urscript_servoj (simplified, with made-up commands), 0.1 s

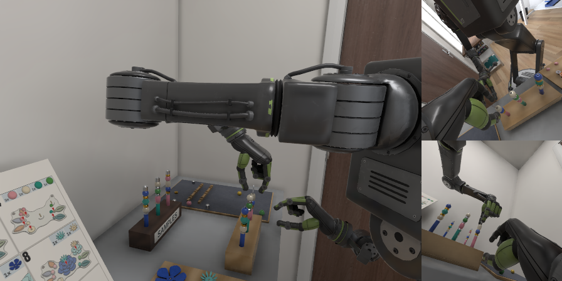R joints 9 21 -67 97 29 31 -3, 315 137 60, 41 87 -26, 27 16 95, 15, tips 15 26 125, 15 68 125, 7 43 74, -10 40 66, -22 39 60. L joints 92 66 -99 115 124 -74 -80, 327 216 142, -1 0 -100, 52 85 0, 14, tips 15 -27 125, 15 -68 126, 6 -43 73, -10 -41 63, -21 -40 59. Torso joints 473. Base. Camera -271 478 404, 95 -23 -21, -22 -97 3
right: servoj([0.1512, 0.3632, -1.1684, 1.6911, 0.5021, 0.5401, -0.0486])
right: rq_move(216)
right: set_thumb([0.015, 0.026, 0.125])
right: set_index([0.015, 0.068, 0.125])
right: set_middle([0.007, 0.043, 0.074])
right: set_ring([-0.010, 0.040, 0.066])
right: set_little([-0.022, 0.039, 0.060])
left: servoj([1.6076, 1.1513, -1.7299, 2.0006, 2.1721, -1.2978, -1.3937])
left: rq_move(219)
left: set_thumb([0.015, -0.027, 0.125])
left: set_index([0.015, -0.068, 0.126])
left: set_middle([0.006, -0.043, 0.073])
left: set_ring([-0.010, -0.041, 0.063])
left: set_little([-0.021, -0.040, 0.059])
set_torso([0.473])
set_base([0.000, 0.000, 0.0000])

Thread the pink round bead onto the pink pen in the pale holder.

right: set_index([0.015, 0.068, 0.126])
right: set_little([-0.021, 0.039, 0.060])
left: servoj([1.6115, 1.1522, -1.7265, 2.0000, 2.1759, -1.3036, -1.3918])
left: set_index([0.015, -0.067, 0.126])
left: set_middle([0.006, -0.044, 0.073])
left: set_ring([-0.010, -0.041, 0.065])
